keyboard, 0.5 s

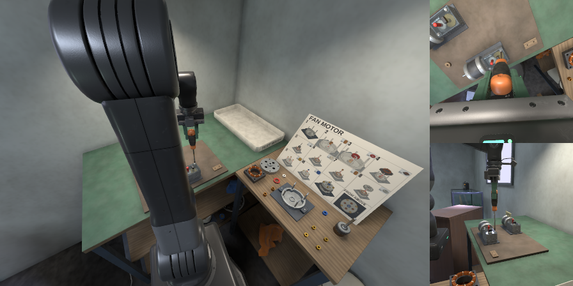R -99 424 533, 0 100 0, 99 0 14, 31. Camera 1528, 0 66 75, 100 0 0

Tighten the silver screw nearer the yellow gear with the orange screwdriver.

> w1 q64 x31
